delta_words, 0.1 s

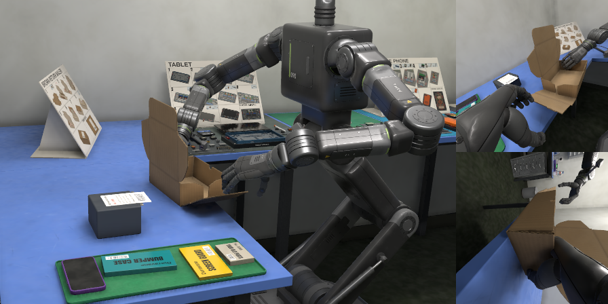R -180 601 1809, -62 70 -36, 46 -5 -88, 4, tips 11 38 123, 21 57 124, 4 59 124, -13 60 121, -28 60 109. L 64 520 1478, -13 89 44, 97 21 -14, 66, tips 15 -6 125, 21 -88 126, 4 -88 125, -12 -87 122, -27 -90 109. Base. Camera 623, 1 28 96, 100 -4 0

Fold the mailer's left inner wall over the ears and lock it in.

R left 2 down 14 away 2 tipleft 1 close 4t506519493i499492497m500496498r500499499l500500500 L left 2 down 19 away 4 tipaway 1 ccw 1 open 1t500500500i500500500m500501500l500501501 B500500500
